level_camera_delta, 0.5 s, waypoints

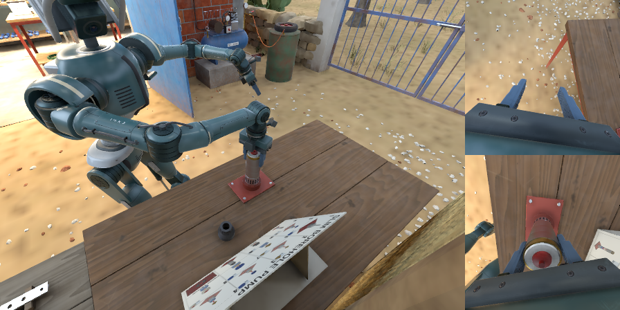R 78 570 577, 0 100 0, 80 0 -60, 58. L 126 530 1073, 49 86 11, 23 -1 -97, 64. Base. Camera 725, 0 69 73, 100 1 0

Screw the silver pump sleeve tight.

R499500500499622499493 L500500500 B500500501
